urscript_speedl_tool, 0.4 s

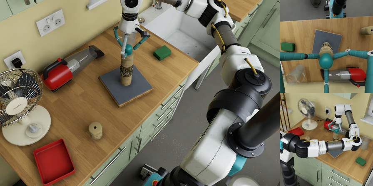R 9 751 718, 0 100 0, -96 0 -28, 48, tips 0 -30 167, 26 15 167, -26 16 168. Camera 995, 7 83 56, 100 -9 0

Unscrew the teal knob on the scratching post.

speedl(in_tool([0.001, 0.001, -0.002, 0.00, 0.00, -0.09]), a=5)
rq_move(195)
set_thumb([0.000, 0.012, -0.001])
set_index([-0.013, -0.008, 0.001])
set_middle([0.014, -0.008, -0.003])
